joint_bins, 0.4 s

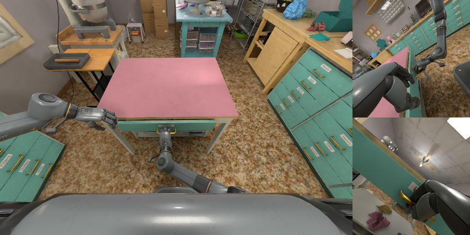R joints 6 3 -59 62 -92 -56 117, 489 77 11, 71 1 -71, 71 3 71, 0, tips 16 46 120, 24 52 123, 6 52 122, -13 50 119. L joints -1 101 -33 103 -28 50 78, 419 332 206, 3 -13 -99, -28 95 -14, 36, tips 17 -21 124, 26 -73 124, 6 -73 124, -15 -73 121. Torso joints 636. Base. Head 0 54. Camera 123 1 697, 58 0 -81, 0 -100 0

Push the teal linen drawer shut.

132 127 130 124 129 130 129 0 128 128 128 128 128 128 128 128 128 128 128 128 128 128 128 128 128 128 128 96 128 128 128 128 128 128 128 128 128 128 128 128 128 128 128 128 128 128
